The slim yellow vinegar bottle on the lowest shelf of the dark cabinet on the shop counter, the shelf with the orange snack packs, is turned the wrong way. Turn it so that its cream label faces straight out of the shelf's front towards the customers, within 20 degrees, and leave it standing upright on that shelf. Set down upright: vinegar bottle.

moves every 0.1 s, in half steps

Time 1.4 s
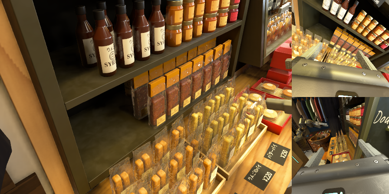C533 R641552467425507434434495575110e740588522 L561553343430529566560473575110e625565248

L500500500500500500461
L492502508
L479504518500502504500
L462508527499502507500
L450510536497502508500
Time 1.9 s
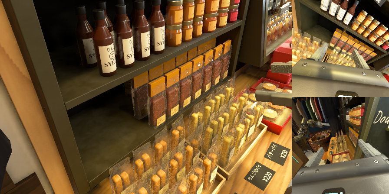C533 R641552467425507434434495575110e740588522 L555554347430527566562476575073e620565249

L444514541495502509500
L438518548496502510500
L431522553497504512500
L426526556497504514500
L422530557497504514500
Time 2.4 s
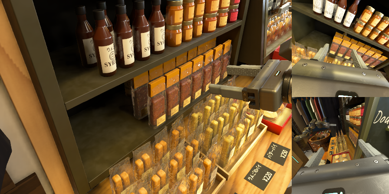C533 R641552467425507434434495575110e740588522 L537560361430523568566485573071e603566258

L420532558497504514500
L421534560497504514500
L422538557497502514500
L426540556495502513500
L429538552497502512500
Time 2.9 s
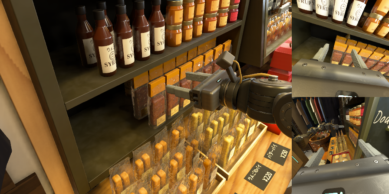C533 R640552467425507434434495575110e740588522 L516570377430517569570497571071e589569269

L436536549498502510500
L442536542499502507500
L452532536
L461526530
L476516519
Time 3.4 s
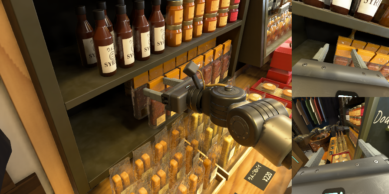C533 R640552467425507434434495575110e740588522 L502578387430515570571500570071e579574281

hold
L498500501
hold
hold
hold
L505498496
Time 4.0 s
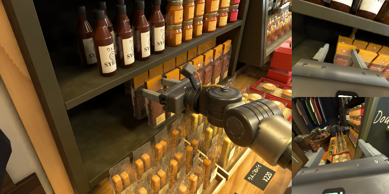C533 R640552467425507434434495575110e740588522 L502579387430515570571500571071e578574282

L509498490
L513498486
L513496486
L515494489
L518494492
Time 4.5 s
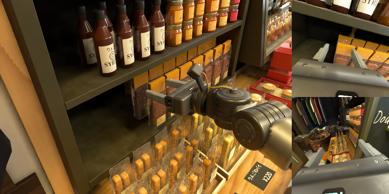C533 R641552467425507434434495575110e740588522 L505578384430515570571500571071e581573278

L521494498
L522494506501502502500
L517494510
L514496512
hold
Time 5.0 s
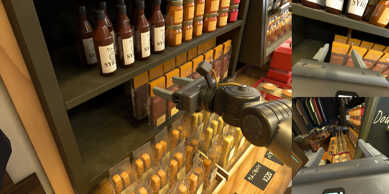C533 R641552467425507434434495575110e740588522 L510577386430514570571500570071e582573277

hold
hold
hold
L501500502
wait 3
L494502507
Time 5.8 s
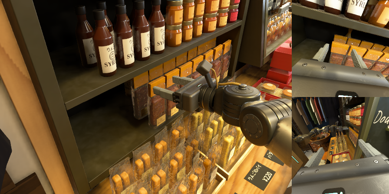C533 R641552467425507434434495575110e740588522 L510577386431514571571500570071e581573278

L487502514503500501500
L485504515
L486502513
L489502511
L489500511501500502500
